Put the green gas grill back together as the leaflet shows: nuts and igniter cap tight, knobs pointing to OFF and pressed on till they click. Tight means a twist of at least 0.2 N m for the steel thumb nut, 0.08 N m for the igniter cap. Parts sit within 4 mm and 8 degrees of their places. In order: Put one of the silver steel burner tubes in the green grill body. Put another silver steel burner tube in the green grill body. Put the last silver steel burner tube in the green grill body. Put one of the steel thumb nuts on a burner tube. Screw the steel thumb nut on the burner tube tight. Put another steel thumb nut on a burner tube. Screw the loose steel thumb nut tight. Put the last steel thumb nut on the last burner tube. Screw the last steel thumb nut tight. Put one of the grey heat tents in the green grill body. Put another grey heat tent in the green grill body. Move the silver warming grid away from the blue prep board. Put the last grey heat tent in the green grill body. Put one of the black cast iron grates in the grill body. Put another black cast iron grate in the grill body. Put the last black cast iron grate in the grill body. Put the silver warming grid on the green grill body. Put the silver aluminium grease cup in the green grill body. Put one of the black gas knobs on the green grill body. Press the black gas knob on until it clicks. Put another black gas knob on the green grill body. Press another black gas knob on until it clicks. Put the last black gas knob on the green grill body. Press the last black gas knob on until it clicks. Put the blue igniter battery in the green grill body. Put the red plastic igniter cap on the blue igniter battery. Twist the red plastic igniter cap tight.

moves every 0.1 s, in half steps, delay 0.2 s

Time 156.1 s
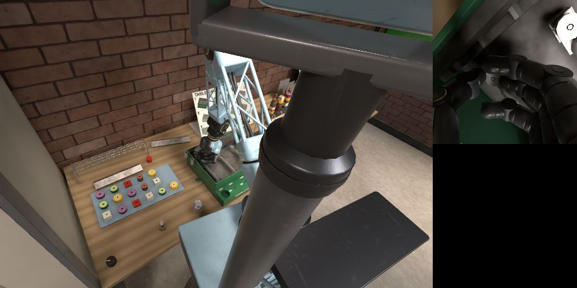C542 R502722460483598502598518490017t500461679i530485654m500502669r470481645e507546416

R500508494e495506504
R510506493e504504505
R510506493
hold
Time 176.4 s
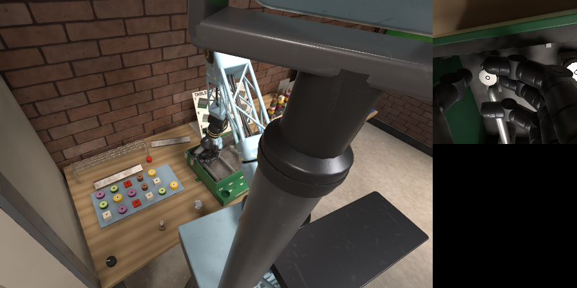C542 R503723462484598492590518540036t500442676i530485654m500502672r470481645e508550419

Rt500519500m500490493
Rt500518499m500489492
Rt500519498m500489492
Rt500519498
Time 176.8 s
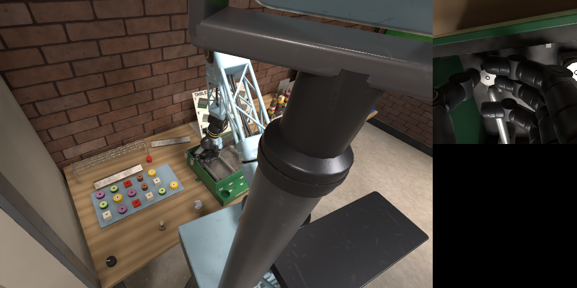C542 R503723462484598492590518540018t500454677i530485654m500496668r470481645e508550419

hold
hold
Rm500487492
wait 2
R499502496500510500500
R496502493500520500500
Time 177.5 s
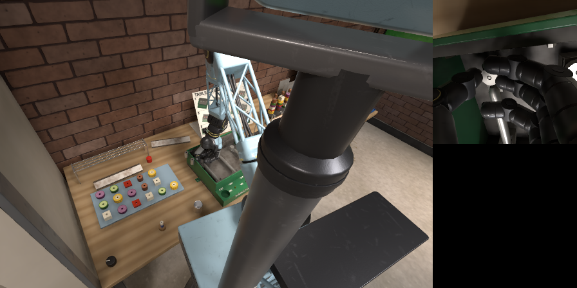C542 R503723462484598492590518541017t500457677i530485654m500497668r470481645e508550419

R493502492500524500500
R491502490500524500500
R491502490500524500500
R490504493500524500500t500514497m500483490
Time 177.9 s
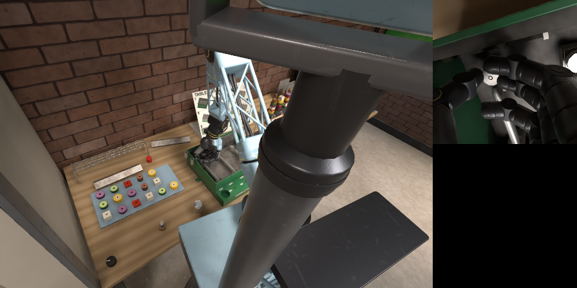C542 R502722461483598495594518528018t500459677i530485654m500500669r470481645e508549419

R490504493500526500500
R490504493500526500500
R490504493500526500500t500513498m500481489
R489504491498526501500
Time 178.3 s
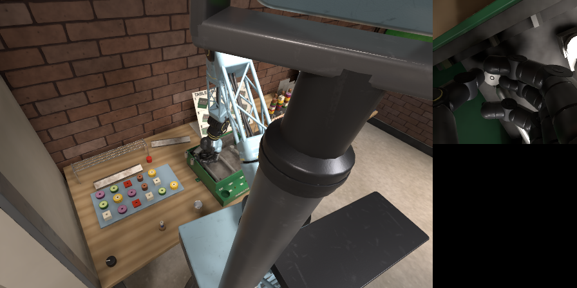C542 R502722460482598498598518511019t500460677i530485654m500502669r470481645e508548418

R487504491498524501500
R488504493500522500500
R488504495500514500500
hold
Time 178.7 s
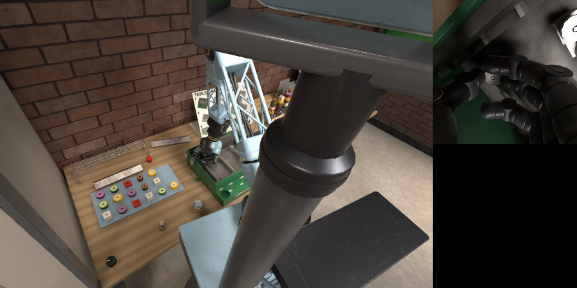C542 R502722460482598501598518494019t500461677i530485654m500503670r470481645e508547417

hold
hold
R489504497500510500500
R488504495500518500500
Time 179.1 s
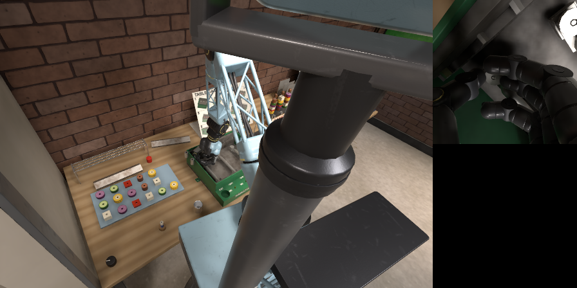C542 R502722459482598502598518490018t500462677i530485654m500503670r470481645e508546416

R488502495500522500500
R489502497498522501500e486502494
R489502499498514501500e484502494
Re489502497
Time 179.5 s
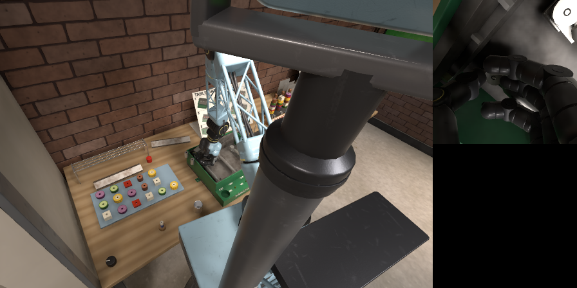C542 R501722459483598504596518477018t500462677i530485654m500503670r470481645e508546416

hold
hold
R499502496
R509502495
R509502495
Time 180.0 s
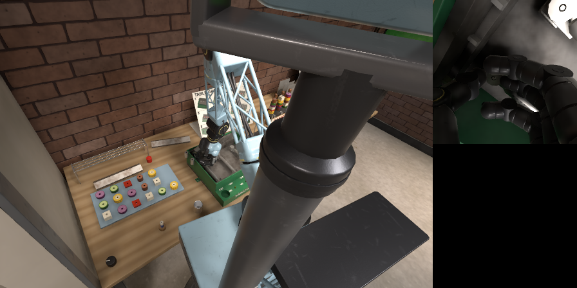C542 R501722459483598504595518473017t500462677i530485654m500503670r470481645e506546415

hold
hold
Rm500485490
Rt500488499m500502502
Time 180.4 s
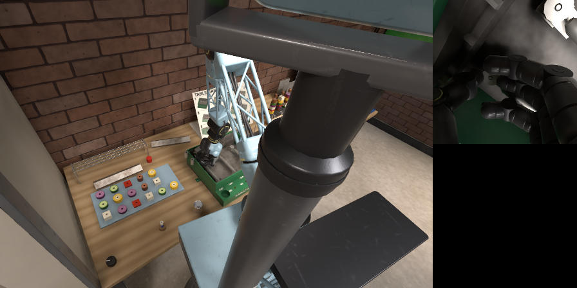C542 R502722458483598504595518474017t500458678i530485654m500499669r470481645e508546416

Rt500476500m500504504
Rt500476499m500505504
Rt500478498m500507504
Rt500486498
Rt500484497m500507503
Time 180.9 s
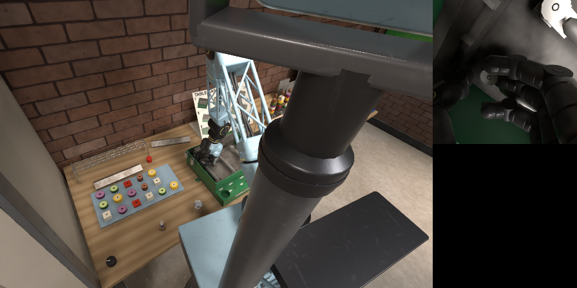C542 R503722458483598504595518473034t500443678i530485654m500500670r470481645e508546416

Rt500484497m500504502
Rt500483496m500502500
Rm500500499
Rt500484497m500498498
Rt500485498m500497498
Rt500486500m500496498
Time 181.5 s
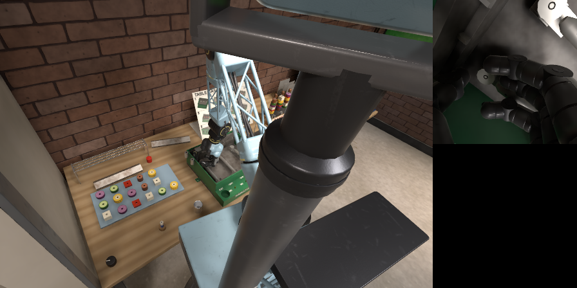C542 R504723458483599504595517474041t500438676i530485654m500502670r470481645e508546416

Rt500489501m500495499
R490498503501498502500t500492501m500494499
R492500509501480502500t500492501
R495500512500462500500t500493500m500497500
R498500513500452500500t500495499m500501500
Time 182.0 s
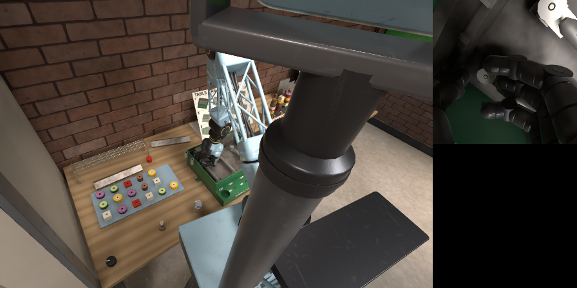C542 R504723458483598504595518476037t500438678i530485654m500498670r470481645e508546416

R500500513500450500500t500498498m500505501
R502500514500450500500t500503499m500507501
R500500513500450500500t500504499m500507500
R497500511500456500500t500505500m500502501
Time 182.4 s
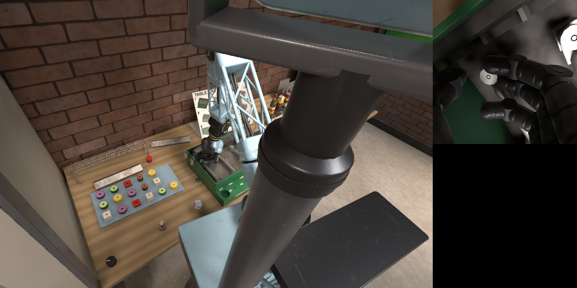C542 R503723460482598498598518511043t500433677i530485654m500500670r470481645e508547418

R498500507500464500500t500505499m500499501
R499500504500480500500m500497501
hold
R500500500t500501500
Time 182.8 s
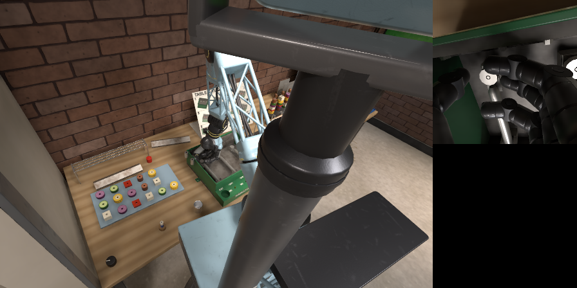C542 R503723462484598493590518540041t500439676i530485654m500503672r470481645e508549419

R500500500500500500500t500501500
Rt500513500m500492495
R500500500t500519501m500488493
Rt500520500m500490493
Rt500519499m500489492
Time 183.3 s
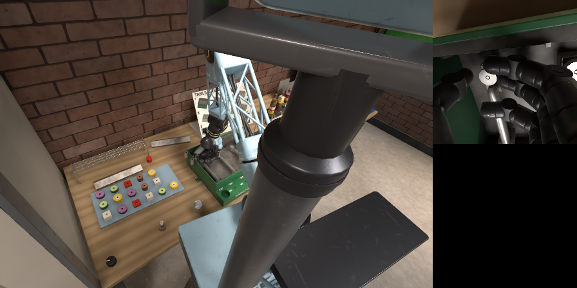C542 R503723462484598492590518540028t500446676i530485654m500498669r470481645e508549419

Rt500521497m500489492
Rt500521497
hold
Rt500519497m500487492
